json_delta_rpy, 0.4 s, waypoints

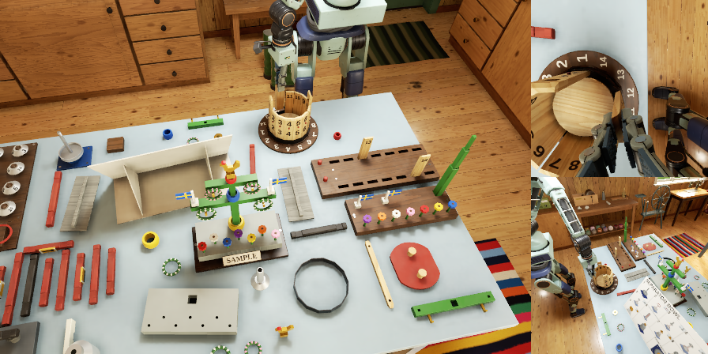R 328 -312 148, 1 0 -100, -98 -21 -1, 9. Base. Camera 1403 -585 1108, -57 12 -81, 20 98 0

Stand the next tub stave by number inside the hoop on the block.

{"arm": {"position": {"x": 6.7, "y": 5.3, "z": -16.0}, "rotation": {"roll": -0.1, "pitch": -0.4, "yaw": 0.0}, "grip": 0.00}, "base": {"forward": -0.1, "left": 0.0, "turn_left": 0.0}}
